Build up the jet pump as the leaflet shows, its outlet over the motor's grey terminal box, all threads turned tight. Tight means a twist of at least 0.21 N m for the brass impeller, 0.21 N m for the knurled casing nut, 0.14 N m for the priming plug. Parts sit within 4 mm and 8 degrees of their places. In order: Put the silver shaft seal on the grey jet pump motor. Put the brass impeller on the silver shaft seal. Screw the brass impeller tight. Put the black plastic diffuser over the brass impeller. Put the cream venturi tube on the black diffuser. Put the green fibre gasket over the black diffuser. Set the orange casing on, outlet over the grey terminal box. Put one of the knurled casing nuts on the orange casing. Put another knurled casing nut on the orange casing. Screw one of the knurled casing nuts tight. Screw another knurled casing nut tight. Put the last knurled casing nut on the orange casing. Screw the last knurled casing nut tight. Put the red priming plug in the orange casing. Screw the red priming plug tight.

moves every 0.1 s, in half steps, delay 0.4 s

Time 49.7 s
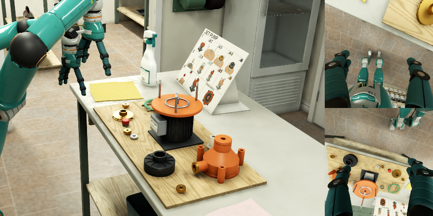C524 R449619595501600500431500573126t500425646i512574647m488574647e415589534 L417670670500600500568499427126t500575645i512426647m488426647e360625718

hold
R498494498e516508496 L500492500
R498478498502500498500e535510491 L500476500502500498500e495480495
R497458496e537494490 L500456498e493460491
R495446495e521472493 L498444498e488446486
R495440495502500500500e504454497 L498438498502500500500e485440482
R498448498e491448495 L498446498e485444482
R500456498e485444496 L500456500e483450482
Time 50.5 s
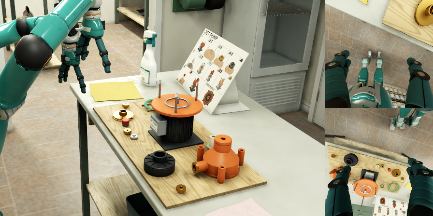C524 R448615594502600501431500573126t500425646i512574647m488574647e419590533 L417666670501600500568499427126t500575645i512426647m488426647e360623718

R502464500e481442497 L500464502e481454481
R505472503e480440499 L502476502498500500500e480460477
R507490507498500502500e483448505 L502494502496500503500e483474478
R507504507e495474507 L502510502
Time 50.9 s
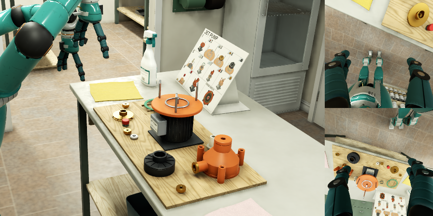C524 R447603593502600502431500572126t500425646i512574647m488574647e420582532 L416654669502600501568500426126t500575645i512426647m488426647e357610714

R507510505498502502500e505498505
Re506508501
hold
hold
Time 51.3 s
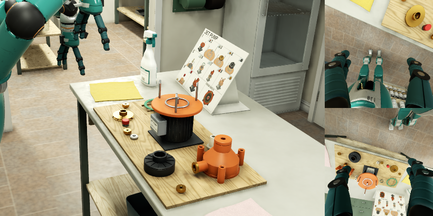C524 R448598594501600501431500572126t500425646i512574647m488574647e416569532 L416649669500600500568500427126t500575645i512426647m488426647e353601709

L498496500
hold
hold
hold
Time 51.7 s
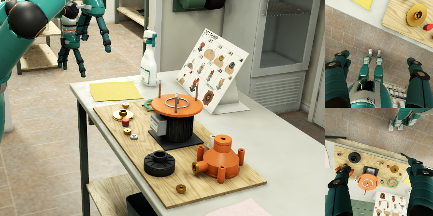C524 R449599595500600500432500573126t500425646i512574647m488574647e416569533 L417651670500600500568500427126t500575645i512426647m488426647e353603709

hold
hold
hold
Re484486502
Re474476504
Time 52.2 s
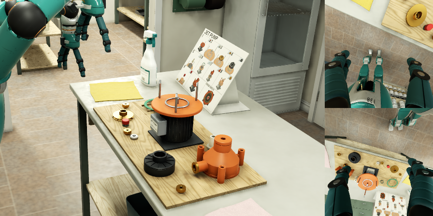C524 R449599595500600500432500573126t500425646i512574647m488574647e416569533 L417651670500600500568500427126t500575645i512426647m488426647e353602709

R498498500e471474507
Re469474509
R498512500500498500500 L492504503500496500500t500493500i500507500m500507500
R493536497500494500500e513520478 L472508516500486500500t500488500i500512500m500512500
R489566494500490500500e530544461 L448518530500474500500t500489500i500512500m500512500
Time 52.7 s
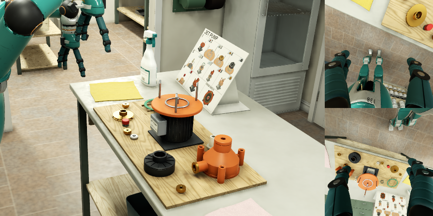C524 R449599595500600500432500573126t500425646i512574647m488574647e414566534 L417651670500600500568500427126t500575645i512426647m488426647e353602709

R483588493500486498500e530552457 L424528544500462500500t500491500i500511500m500511500
R480600491500484498500e528556457 L409536550498454500500t500493500i500511500m500511500
R478604491500484500500e534568458 L401534556498450502500t500494500i500511500m500511500
R481604493500484500500e533568465 L403534555500450502500t500494500i500511500m500511500
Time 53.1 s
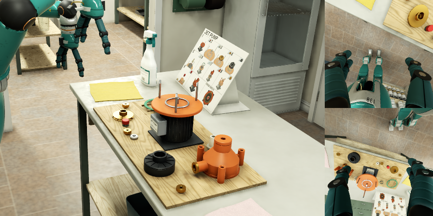C524 R448603594500600500430500572126t500425646i512574647m488574647e411565533 L414651671500600500571500430119t500569646i512433647m488433647e351603711

R481606493500484500500 L403538553500450502500t500494500i500511500m500511500
R484600498500482500500 L403534553500452502500t500493500i500511500m500511500
R492594513500480500500 L401534556500452502500t500492500i500511500m500511500
R505578530498478502500 L409534552500454502500t500491500i500511500m500511500
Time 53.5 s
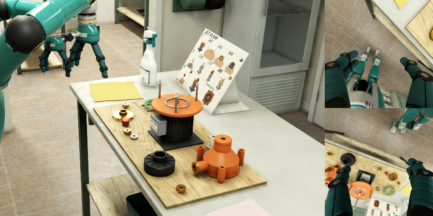C524 R444623592501600500423501564126t500425646i512574647m488574647e418578523 L396658682501600499590499456095t500558646i512447647m488447647e335605726

R519540544500480502500e594624534 L429528541498462502500t500491500i500505500m500505500
R528512550500482500500e585610554 L444520533500470500500t500491500i500505500m500505500
R525498557500482498500e567578565 L448518530500474500500t500491500
R511488575500476498500e567572593 L446520530500474502500t500498499i500503499m500503499
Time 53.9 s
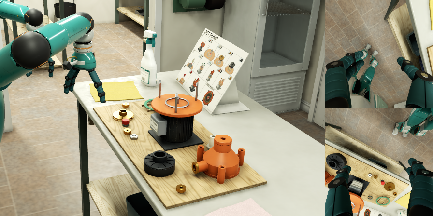C524 R442645593501600500415501553126t500425646i512574647m488574647e423586520 L374666694501600500600499491075t500551646i512459647m488459647e313608736

R499476599500468498500e563544618 L450518528500476502500t500488498i500511498m500511498
R487468615498464500500e550502628 L465514520500482500500t500498500i500501500m500501500
R479460616500464500500e531466621 L480506513500490500500t500487498i500507499m500507499
R473460615500464500500e516448617 L491504505t500501501i500495501m500495501
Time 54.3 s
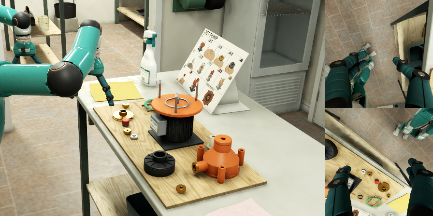C524 R446650603500600500408500540126t500425646i512574647m488574647e440609530 L361671702501600500599499516057t500540646i512466647m488466647e295609739

R471456616502464498500e501436613 L498500500500498500500
R471458616502466498500e490430607 Lt500505501
R474460611502466500500e481436602
R480470594500470500500e479456588
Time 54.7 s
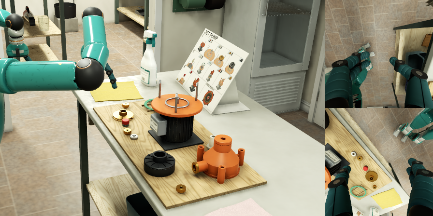C524 R445644626500600499401500516126t500425646i512574647m488574647e451611557 L353674706500600500596500529045t500533645i512471646m488471646e286609739

R483472573502478500500e478462566
R489482546502486500500e484476543
R494492525502492500500e491490524
R498496510502496500500 L500498500
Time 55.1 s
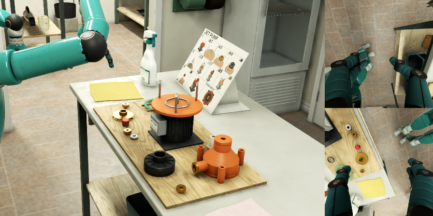C524 R439636651500600499401500490126t500425646i512574647m488574647e450598581 L353674706500600500595500530050t500534646i512468647m488468647e285609739

hold
hold
hold
hold
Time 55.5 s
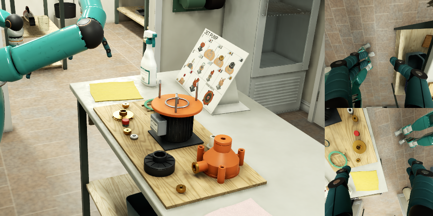C524 R436631662500600499403500477126t500425646i512574647m488574647e446592591 L353674706500600500595500530050t500534646i512467647m488467647e285609739

B501499499
B503496498
B506492495
B510488491
B514483488
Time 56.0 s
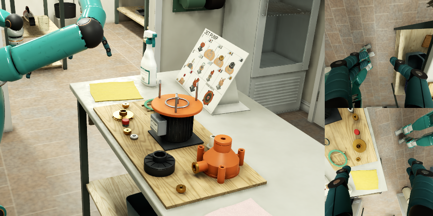C524 R436631662500600500403500477126t500425646i512574647m488574647e446592592 L353674706500600500595500530050t500534646i512467647m488467647e285609739

B518479486
B521475483
B523471480
R502500500 B525468479
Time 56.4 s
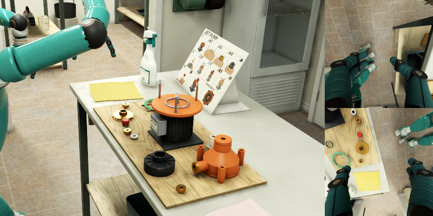C524 R442631660501600500402501479126t500425646i512574647m488574647e450592589 L359674705500600500596500528050t500534646i512467647m488467647e291609739

B527466477
B529464476
B530463475
B531462474
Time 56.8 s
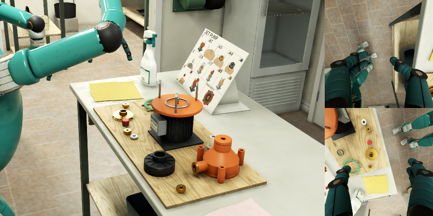C524 R459631651501600500401501484126t500425646i512574647m488574647e462592581 L379674701500600500597500523050t500534646i512467647m488467647e311609739

B531461473
B531461474
B530462475
B529464475
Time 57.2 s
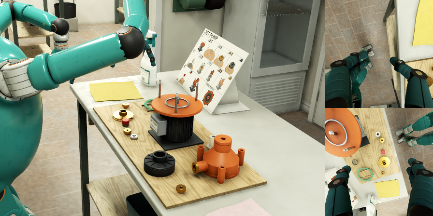C524 R482631638500600500400500491126t500425646i512574647m488574647e479592568 L405674694500600500599500516050t500534646i512467647m488467647e340609736

B528466476
B526468478
B524470480
B521474482
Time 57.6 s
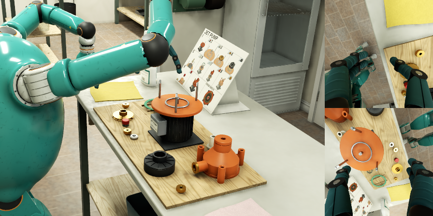C524 R505631622500600500400500499126t500425646i512574647m488574647e496592553 L433674684500600500600500508050t500534646i512467647m488467647e371609731

B519477484
B516481487
B512486490
B508490493
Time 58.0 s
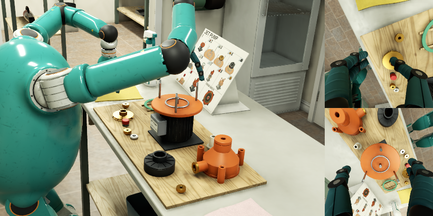C524 R523631608500600500400500506126t500425646i512574647m488574647e510592539 L455674674500600500600500502050t500534646i512467647m488467647e397609725

B504494496
hold
hold
hold
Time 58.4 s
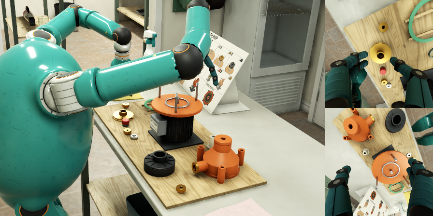C524 R532631600500600500400500509126t500425646i512574647m488574647e518592530 L467674668500600500600500498050t500534646i512467647m488467647e412609721

hold
hold
hold
hold
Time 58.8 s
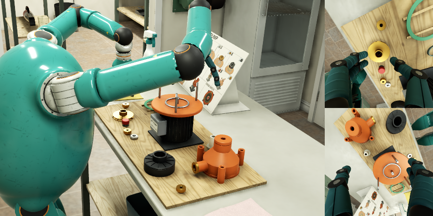C524 R532631599500600500400500510126t500425646i512574647m488574647e519592528 L468674667500600500600500498050t500534646i512467647m488467647e415609720

hold
hold
hold
hold
hold
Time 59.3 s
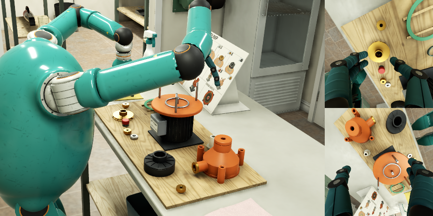C524 R533631599500600500400500510126t500425646i512574647m488574647e519592528 L468674667500600500600500498050t500534646i512467647m488467647e415609720

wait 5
R471510508500492500500t500507500i500493500m500493500 L502508488500488500500
R440520517500484500500t500512500i500488500m500488500 L504514475500478500500
R411528528500476500500t500511500i500489500m500489500 L503512477500480500500
R394534532500472500500t500509499i500490499m500490499 L502506486500488500500
R382536536500470502500t500507500i500489500m500489500e502502538
R380538536500468502500t500506500i500489500m500489500e500500551 L500502498500498500500
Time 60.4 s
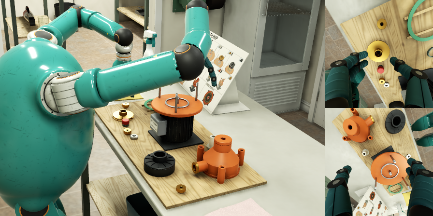C524 R529632600501600500400501506124t500429646i512570647m488570647e519592528 L468675665500600500600500503050t500534646i512467647m488467647e416609720

R382538534500468502500t500506500i500488500m500488500
R386540534500468502500t500507500i500489498m500489498
R390548535500466502500t500507500i500489493m500489493
R400564533500464502500t500508500i500488487m500488487
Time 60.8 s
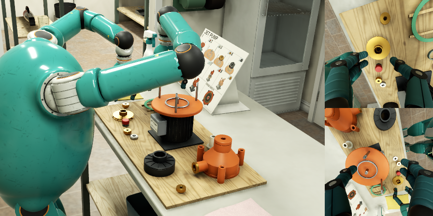C524 R506640607501600500401501485097t500441646i512555647m488555647e520594534 L468676663500600500599500511050t500534646i512467647m488467647e419611719

R433590524500464502500t500508498i500489486m500489486e497544561
R470610517500464502500t500509494i500496493m500496493e504562538
R503620510500464502500t500509491i500497496m500497496e510576515
R519618505502468500500t500510488i500499498m500499498e512576500
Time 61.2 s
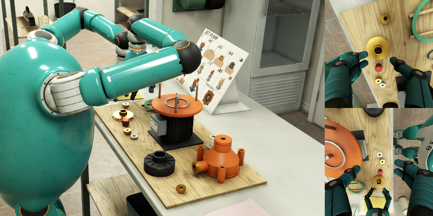C524 R481650615501600500408500461075t500449646i512541643m488541643e519595549 L468676663500600500599500512050t500534646i512467647m488467647e419611719

R523602503502474500500t500505493e509564493
R518578501502480500500t500503495
R512548500500488500500t500502497
R506528499500494500500
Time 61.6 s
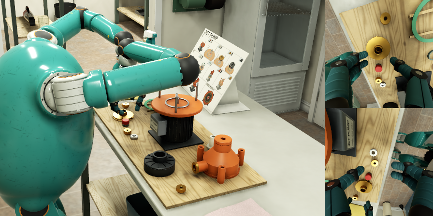C524 R477674618500600499422499438055t500460639i512532632m488532632e520608559 L468676663500600500599500512050t500534646i512467647m488467647e419611719

R504512499t500503501i500497499m500497499 L500500500
R502504500t500499501i500500499m500500499
Rt500501498i500501500m500501500
Ri500501501m500501501
